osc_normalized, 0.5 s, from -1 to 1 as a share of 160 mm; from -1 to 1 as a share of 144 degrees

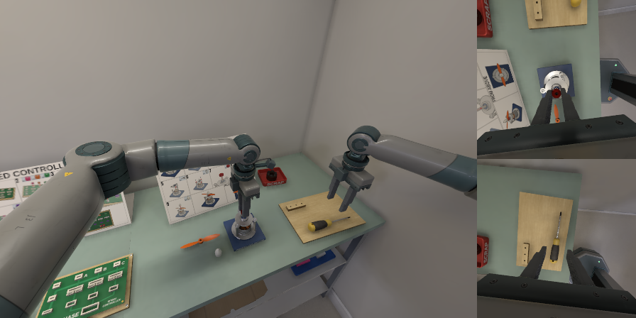R 532 -471 145, 0 0 -100, -100 -10 0, 52. L 577 -131 128, 0 0 -100, -98 -17 0, 23. Base. Camera 143 -22 667, 80 -17 -57, -20 -98 0

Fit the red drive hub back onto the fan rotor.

[0.000, 0.000, 0.000, 0.000, 0.000, 0.000, 0.18, 0.003, -0.002, -0.135, 0.000, 0.000, 0.000, 0.35, 0.000, 0.000, 0.000]
